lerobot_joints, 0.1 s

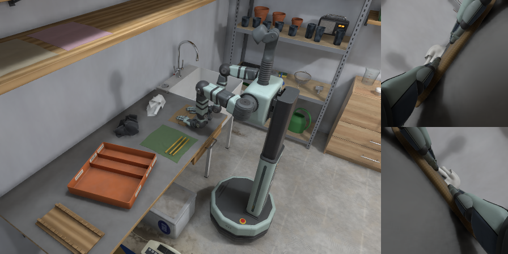R joints 95 -7 14 97 9 65 -6, 531 -63 818, 43 9 -90, 88 18 43, 25, tips 47 87 63, 22 120 81, 4 129 86, -15 122 82. L joints 97 -12 9 99 10 64 4, 527 74 817, 40 -9 -91, -89 18 -41, 24, tips 47 -88 62, 22 -120 82, 3 -128 86, -15 -122 82. Torso joints 795. Base. Camera -305 1377 2039, 41 -67 -62, -84 -54 3
{"right_j1.pos": 94.8, "right_j2.pos": -7.3, "right_j3.pos": 14.2, "right_j4.pos": 97.5, "right_j5.pos": 8.6, "right_j6.pos": 65.3, "right_j7.pos": -5.7, "right_grip.pos": 31, "right_thumb_x.pos": 46.6, "right_thumb_y.pos": 87.2, "right_thumb_z.pos": 62.7, "right_index_x.pos": 22.2, "right_index_y.pos": 120.4, "right_index_z.pos": 81.1, "right_middle_x.pos": 3.7, "right_middle_y.pos": 128.9, "right_middle_z.pos": 85.5, "right_ring_x.pos": -15.1, "right_ring_y.pos": 122.0, "right_ring_z.pos": 81.8, "left_j1.pos": 96.6, "left_j2.pos": -12.4, "left_j3.pos": 8.5, "left_j4.pos": 98.8, "left_j5.pos": 10.5, "left_j6.pos": 63.9, "left_j7.pos": 4.2, "left_grip.pos": 30, "left_thumb_x.pos": 46.9, "left_thumb_y.pos": -87.8, "left_thumb_z.pos": 61.6, "left_index_x.pos": 22.4, "left_index_y.pos": -120.2, "left_index_z.pos": 81.8, "left_middle_x.pos": 3.2, "left_middle_y.pos": -128.4, "left_middle_z.pos": 85.5, "left_ring_x.pos": -14.6, "left_ring_y.pos": -122.0, "left_ring_z.pos": 81.8, "t1.pos": 794.8, "forward.pos": 0.0, "left.pos": 0.0, "turn_left.pos": 0.0}

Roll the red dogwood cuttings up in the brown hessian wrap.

{"right_j1.pos": 94.5, "right_j2.pos": -7.5, "right_j3.pos": 13.9, "right_j4.pos": 97.2, "right_j5.pos": 8.3, "right_j6.pos": 65.2, "right_j7.pos": -5.6, "right_grip.pos": 31, "right_thumb_x.pos": 45.9, "right_thumb_y.pos": 87.3, "right_thumb_z.pos": 63.5, "right_index_x.pos": 22.2, "right_index_y.pos": 120.5, "right_index_z.pos": 81.0, "right_middle_x.pos": 3.7, "right_middle_y.pos": 128.2, "right_middle_z.pos": 86.1, "right_ring_x.pos": -14.9, "right_ring_y.pos": 121.0, "right_ring_z.pos": 82.8, "left_j1.pos": 96.4, "left_j2.pos": -12.4, "left_j3.pos": 8.5, "left_j4.pos": 98.6, "left_j5.pos": 10.5, "left_j6.pos": 63.7, "left_j7.pos": 4.1, "left_grip.pos": 31, "left_thumb_x.pos": 46.4, "left_thumb_y.pos": -86.9, "left_thumb_z.pos": 62.2, "left_index_x.pos": 22.4, "left_index_y.pos": -120.2, "left_index_z.pos": 81.9, "left_middle_x.pos": 3.3, "left_middle_y.pos": -128.4, "left_middle_z.pos": 85.5, "left_ring_x.pos": -14.8, "left_ring_y.pos": -121.6, "left_ring_z.pos": 81.7, "t1.pos": 794.6, "forward.pos": 0.0, "left.pos": 0.1, "turn_left.pos": 0.0}
